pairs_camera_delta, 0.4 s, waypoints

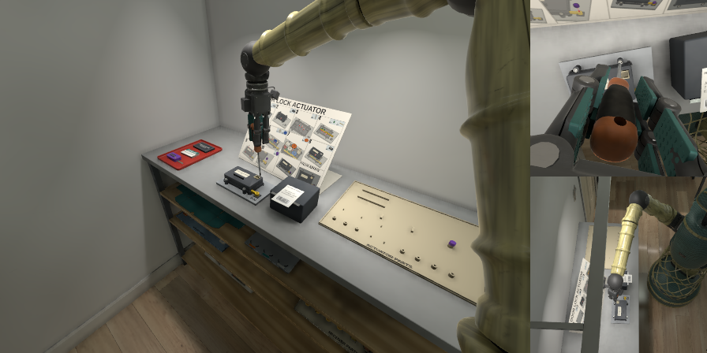R -21 -132 734, 1 83 56, 41 50 -76, 30. Base. Camera 491, 0 -83 -55

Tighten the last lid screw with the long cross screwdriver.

position x=-1 y=+1 z=-3 rotation rx=-0.9 ry=-44.5 rz=-29.6 grip=-30 | base forward=+0 left=+0 turn_left=+0.0
